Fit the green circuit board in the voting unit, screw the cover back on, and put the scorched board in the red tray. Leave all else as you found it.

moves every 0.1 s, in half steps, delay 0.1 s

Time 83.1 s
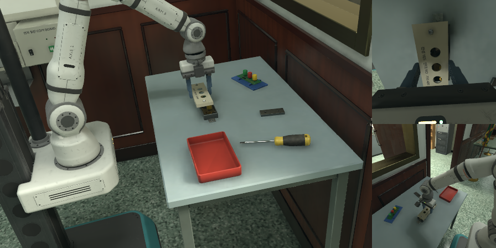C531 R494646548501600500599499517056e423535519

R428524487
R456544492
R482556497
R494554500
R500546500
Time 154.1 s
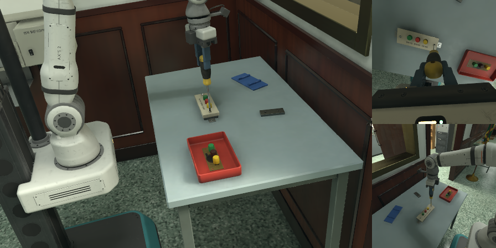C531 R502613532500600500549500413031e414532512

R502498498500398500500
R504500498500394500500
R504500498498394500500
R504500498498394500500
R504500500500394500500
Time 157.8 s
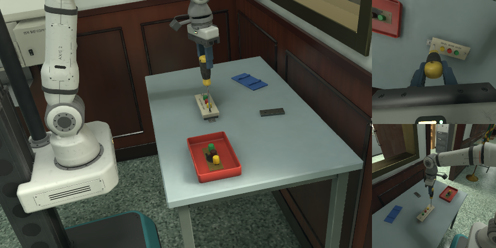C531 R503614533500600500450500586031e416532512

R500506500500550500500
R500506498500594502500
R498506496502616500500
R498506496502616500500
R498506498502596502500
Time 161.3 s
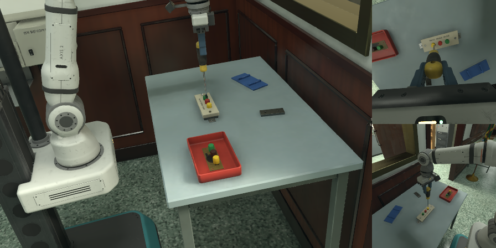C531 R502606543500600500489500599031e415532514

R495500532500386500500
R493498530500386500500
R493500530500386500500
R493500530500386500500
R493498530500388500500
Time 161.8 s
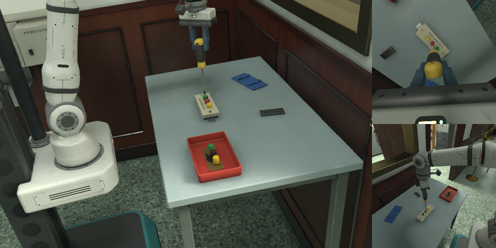C531 R500606552500600500408500538031e416533516

R491498528500388500500
R491500528500386498500
R491500526500386498500
R491498526500386500500
R493498526500386500500
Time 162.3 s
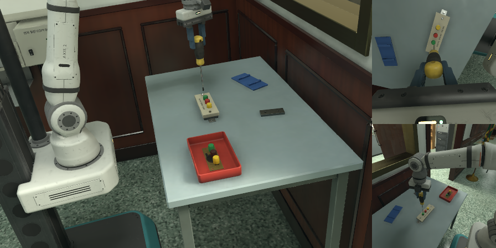C531 R498606559500600500422500438031e416533518

R493500524500386500500
R491500524498388500500
R493502522500394500500
R495512516500422500500
R498522508500456500500
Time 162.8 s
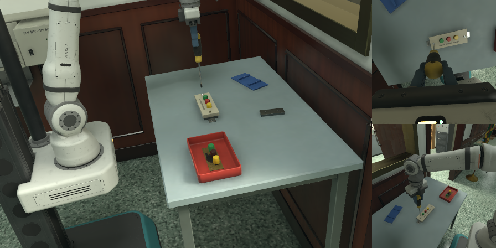C531 R496607565500600500516500401031e416533521

R500518502500482500500
R500508500500494500500
hold
hold
R500508498
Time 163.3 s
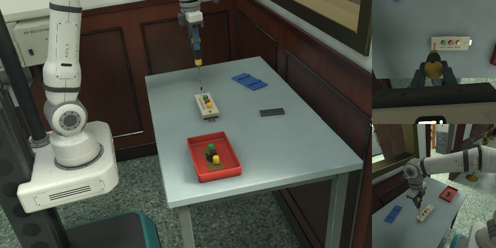C531 R496610566500600500524500403031e417534521

R500518494
R500522496
R500518498
hold
hold
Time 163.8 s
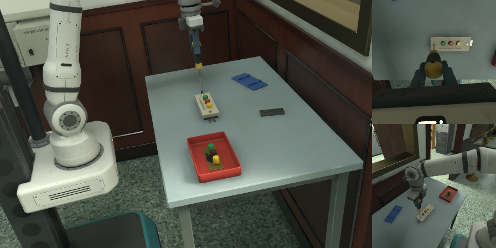C531 R496613565500600500524500403031e417534521

R500508500500500500500
R500508500
hold
R502508500500508500500
R502506502500550500500
R502506504500594500500
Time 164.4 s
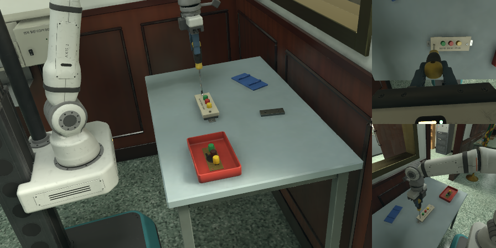C531 R496613565500600500522500402031e417534521

R502504504500614500500
R504504504500618500500
R504502502500620500500
R504502502500620500500
R504502500502620500500
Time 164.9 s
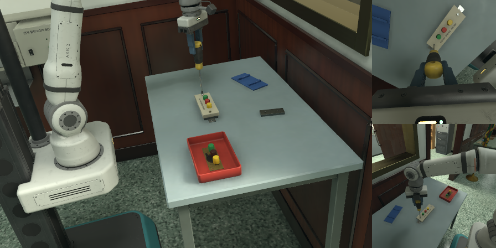C531 R496613566500600500430500428031e418534522

R504502500500620500500
R504504500500620500500
R504504498500620500500
R504504496502620500500
R504504496502620502500
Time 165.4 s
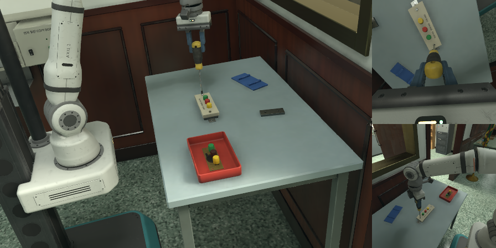C531 R497613566501600500405501531031e419534522

R502504496500620502500
R502504496500618500500
R500504496500618500500
R500504494502620500500
R498504496500620500500
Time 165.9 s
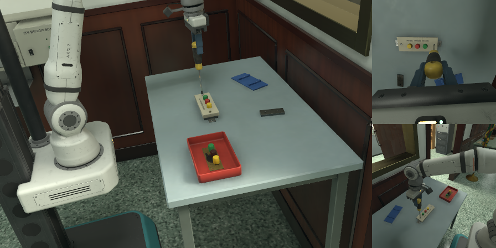C531 R498613565500600500484500599031e419534522

R496504496500620500500
R496502498500620500500
R496502498502620500500
R496502498502620500500
R496502500502620500500
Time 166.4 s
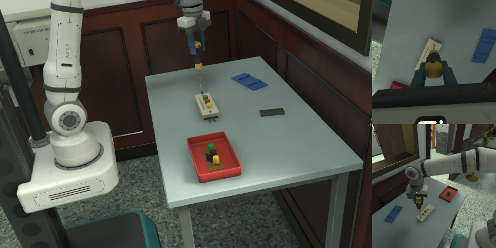C531 R497613564501600500582500558031e418534521

R496502502500618500500
R496502502500618500500
R496502502502620500500
R496502502502612500500
R498496502500570500500
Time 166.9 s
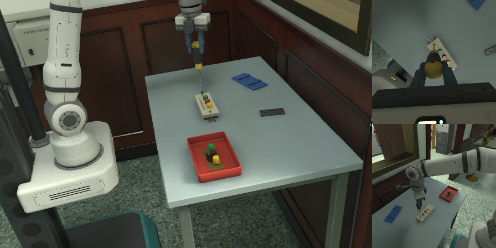C531 R496613564500600500588500453031e417534521

R500490502500518500500
R502488500500456500500
R502494498500408500500
R504498496500388500500
R504500496498386500500
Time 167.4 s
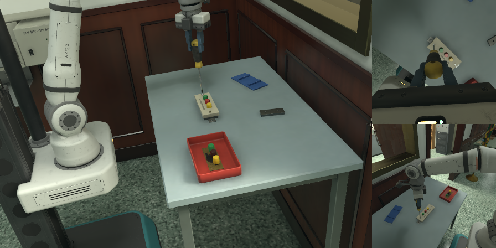C531 R496612564500600500594500466031e417534521

R504500498498386500500
R504500502500384500500
R504498502500384500500
R502498502500386500500
R502498502498386500500
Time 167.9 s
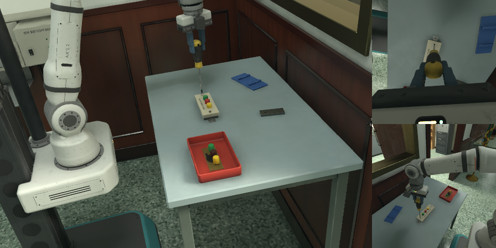C531 R497612564500600500581500558031e418534521

R502500502498384500500
R502500504500384500500
R502500504500384500500
R500498504500384500500
R498498504498384500500
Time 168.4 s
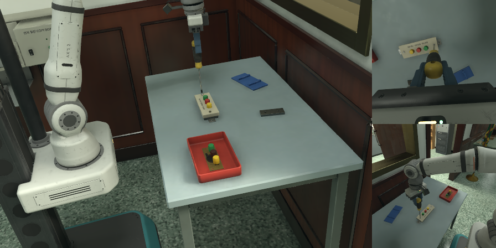C531 R498612565500600500477500597031e419534522

R498498504498386500500
R498500504500386500500
R498500502500384500500
R496498502500384500500
R496498502500384500500
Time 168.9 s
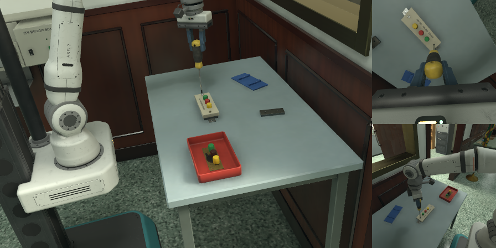C531 R497612566500600500407500536031e419534522

R496500500500384498500
R496500498500386498500
R494500498498394500500
R498506500498432500500
R500512500500474500500
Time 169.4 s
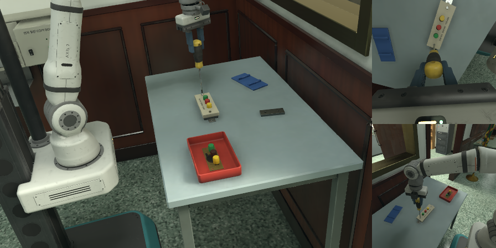C531 R496612566500600500427500432031e418534522

R500510500
hold
hold
R502502500500548500500
R504502500500596500500
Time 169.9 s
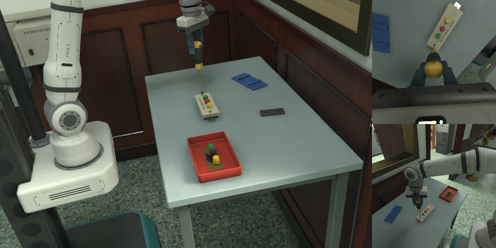C531 R496613566500600500431500428031e418534522

R504502500500616500500
R504504500500618500500
R504502498500618500500
R504502498500618500500
R504504496502618500500
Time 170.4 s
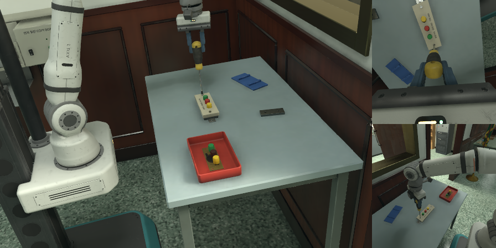C531 R497613566501600500402501518031e419534522

R504504496502618500500
R502504496500618502500
R502504496500618500500
R500504496500618500500
R498504494502616500500
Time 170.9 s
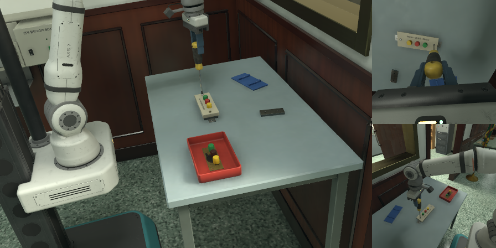C531 R498613565500600500470500595031e419534522

R498502496502616500500
R498502496500618500500
R498502498500618502500
R496502498502616500500
R494502498502616500500
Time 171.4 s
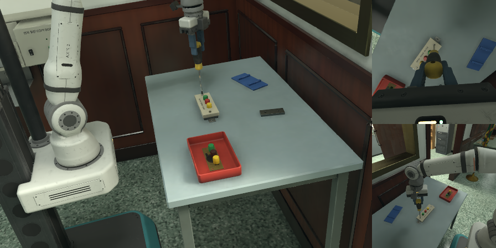C531 R498613564500600500570500571031e418534521

R496502500500616500500
R496502502500616500500
R496502502500616500500
R496502502502616500500
R498502502502608500500
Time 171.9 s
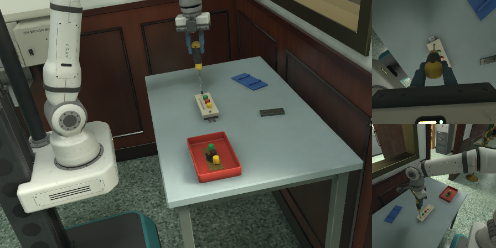C531 R496613564500600500592500461031e417534521

R498496502500568500500
R500490502500516500500
R502490500500456500500
R502496496500410500500
R504500496498388500500
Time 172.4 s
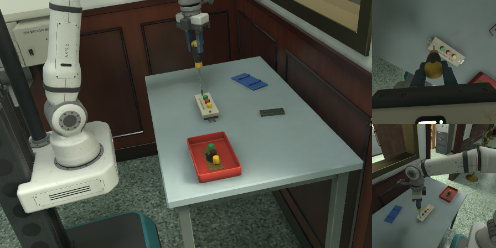C531 R496612565500600500579500439031e417534521

R504498498498384500500
R504498500500384500500
R504500500500386500500
R504500500500386500500
R504498502500384500500
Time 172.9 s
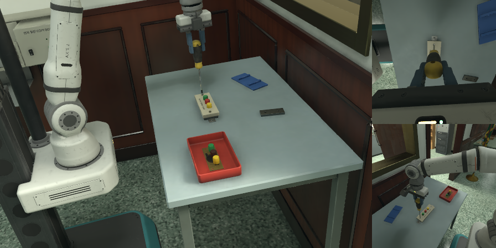C531 R497612564500600500592500539031e418534521

R504498502500384500500
R502500502498384500500
R500500504498384500500
R500498504500386500500
R500498504500386500500
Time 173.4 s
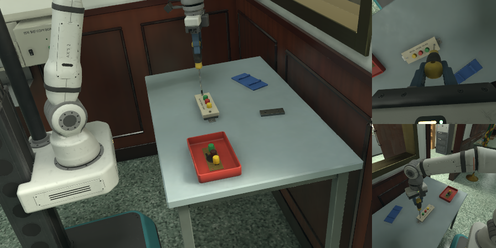C531 R498612565500600500498500600031e419534522

R500500504500384500500
R498500504498384500500
R498498504498384498500
R496498504500384498500
R496500502500384500500
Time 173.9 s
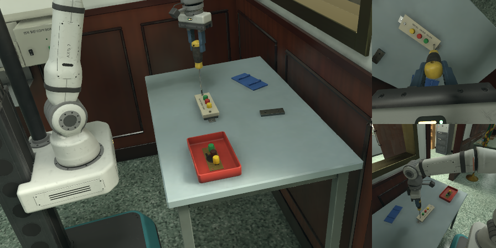C531 R498612566500600500416500555031e419534522

R496500500498386500500
R496500500498386500500
R496498500500384500500
R496500498500392500500
R498506498500432500500
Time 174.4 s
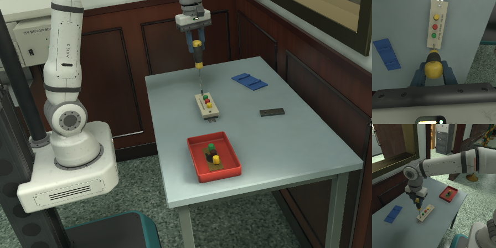C531 R497612566500600500412500452031e418534522

R498510500
R500508500500496500500
hold
hold
R502502502500550500500
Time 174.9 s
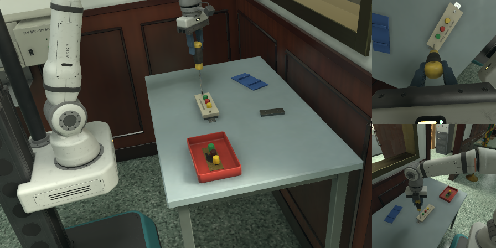C531 R496613566500600500431500428031e418534522

R504504502500598500500
R504504500500614500500
R506504498502616500500
R504504498502618500500
R504504498500618500500
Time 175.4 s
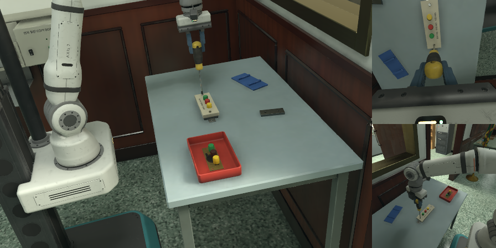C531 R497613566500600500400500497031e418534522

R504504498500618500500
R504504496500618502500
R502504496502618500500
R500504496500618500500
R500504496500618500500
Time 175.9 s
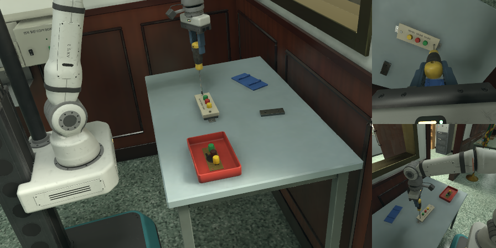C531 R498614565500600500450500587031e419534522

R500504496502616502500
R498504496502616500500
R496504496500618500500
R496504498500618500500
R496504498502618500500
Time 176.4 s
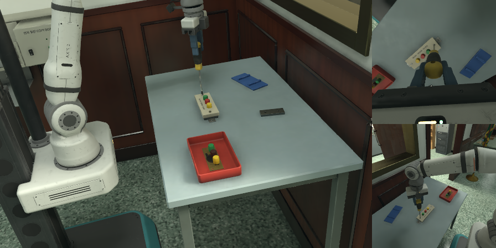C531 R498614564501600500553500585031e418534521

R496504500502618500500
R496504500502618500500
R496504502502618500500
R496504502502618500500
R498504504500616500500
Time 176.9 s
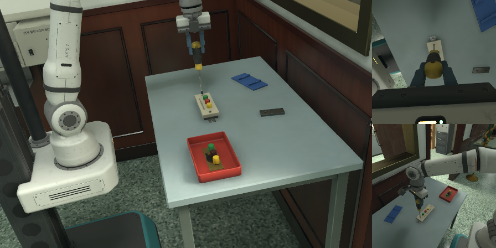C531 R496614564500600500598500482031e417534521

R498502504500608500500
R498496502500570500500
R500492500500520500500
R502490498500458500500
R502496498500410500500
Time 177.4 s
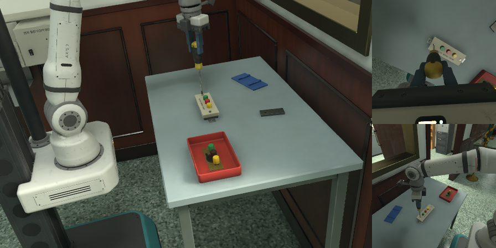C531 R496613565500600500574500433031e417534521

R502498498500388500500
R504500498500384500500
R504500498500384500500
R504500500500386500500
R504498502498386500500
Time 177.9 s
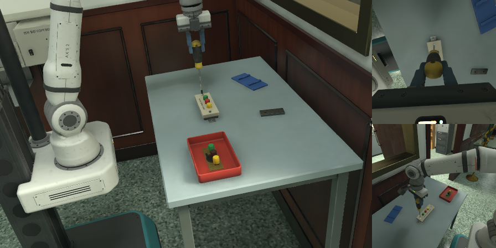C531 R497613564500600500598500519031e418534521

R504498502498384500500
R504498502500384500500
R502500502500384500500
R502500504500384500500
R500500504500386500500
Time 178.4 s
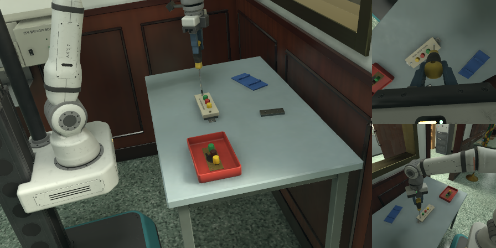C531 R498613565500600500520500598031e419534522

R500498504498386500500
R498498504498384498500
R498500504500384500500
R498500502500384500500
R498500502500384500500
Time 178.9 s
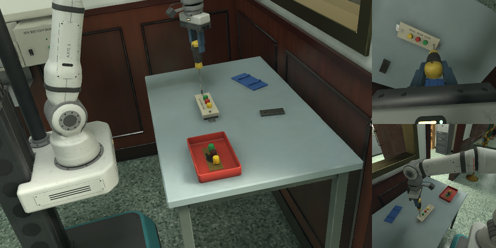C531 R498612566500600500430500572031e419534522

R496498502498384500500
R496498502498386500500
R496498502500386500500
R494500500500384500500
R496500498500392498500
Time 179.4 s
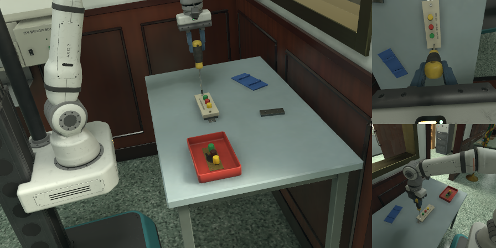C531 R497612566500600500404500473031e419534522

R498506498500432498500
R500510498500476500500
R500508500
hold
hold
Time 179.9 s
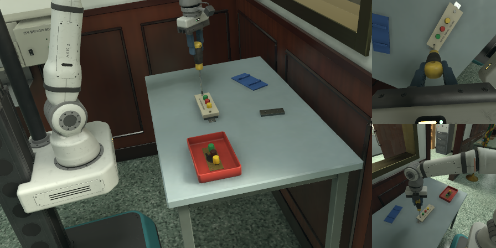C531 R496614566500600500430500428031e418534522

R502502500500548500500
R504502502500596500500
R504502500500614500500
R504502500500616500500
R504502498502618500500
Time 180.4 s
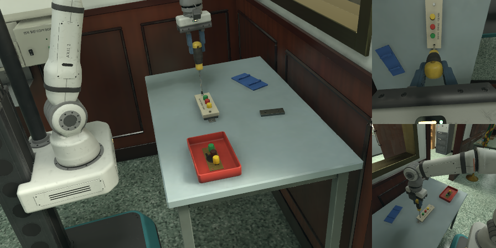C531 R497614566500600500400500497031e419534522

R504504498500618500500
R504504498500618500500
R504504496502618500500
R502504494502618500500
R502504496502616500500
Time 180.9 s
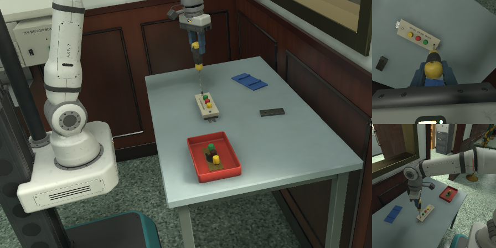C531 R498614566500600500441500581031e419534522

R500504496500616500500
R500504496500618500500
R498504496502618500500
R498504496502616500500
R496504498500616500500
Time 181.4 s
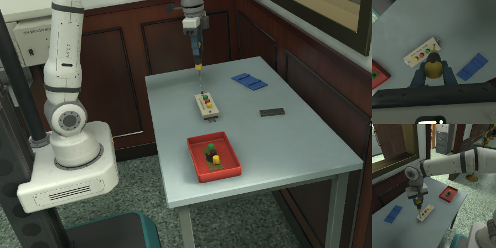C531 R498614564500600500544500590031e419534521

R496504500500618500500
R496502500500618500500
R496502500502616500500
R496502500502616500500
R496502502502616500500
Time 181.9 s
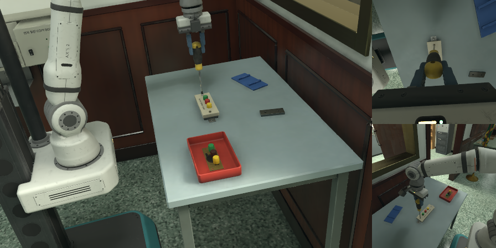C531 R497614564500600500600500504031e418534521

R496502504500616500500
R498502504500608500500
R498496502500568500500
R500490500500516500500
R500490498500456500500
